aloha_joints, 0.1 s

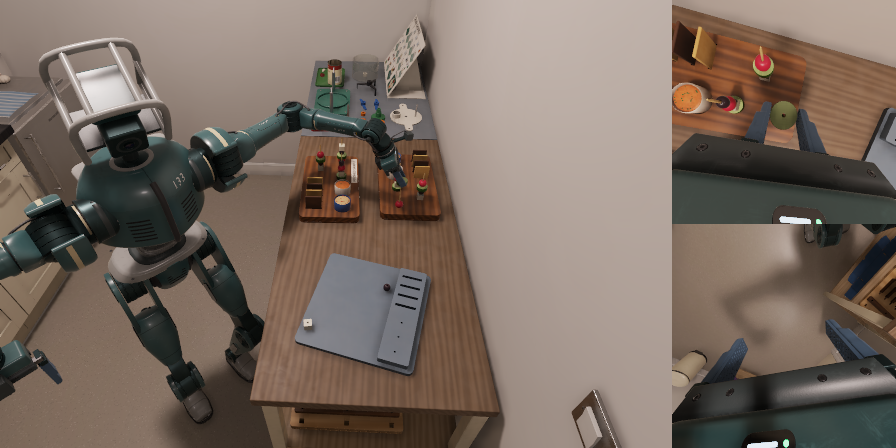R joints 145 87 -122 115 102 -109 29, 333 -417 233, 0 0 -100, 0 100 0, 110. L joints 105 107 -98 92 -109 70 31, 341 697 147, 36 35 -87, 69 -73 0, 36. Torso joints 390. Base. Camera 976 -233 1011, -51 50 -70, 70 72 0
[1.827, 1.865, -1.706, 1.614, -1.905, 1.228, 0.538, 0.32, 2.528, 1.516, -2.129, 2.004, 1.789, -1.910, 0.512, 1.00, 0.390, 0.000, 0.000, 0.000]

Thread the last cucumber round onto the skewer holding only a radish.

[1.820, 1.869, -1.781, 1.616, -1.917, 1.150, 0.564, 0.30, 2.531, 1.513, -2.127, 2.001, 1.792, -1.914, 0.512, 1.00, 0.388, 0.000, 0.000, 0.000]
